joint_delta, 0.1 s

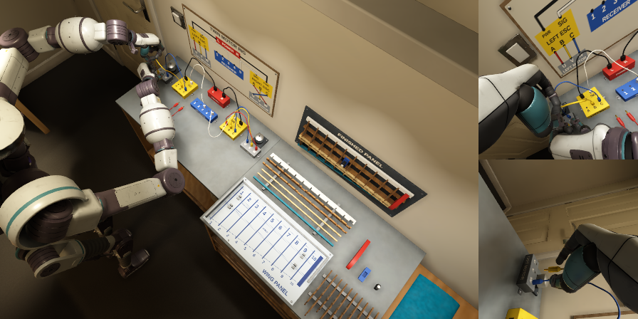R joints 71 7 -59 89 28 -38 -31, 792 289 102, 73 20 -65, 0 96 29, 14, tips 21 34 154, 23 82 155, 9 54 93. L joints 101 55 -73 106 57 -75 51, 789 254 227, 0 0 -100, -100 0 0, 0, tips 24 -50 135, 28 -65 136, 9 -56 79. Torso joints 470. Base. Camera 286 -821 1421, 30 31 -90, 70 -71 -1

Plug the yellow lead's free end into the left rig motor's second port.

R500500500500500500500494t500506500i500495500m500500500 Lt502484491i503513492m500500500 B500500500
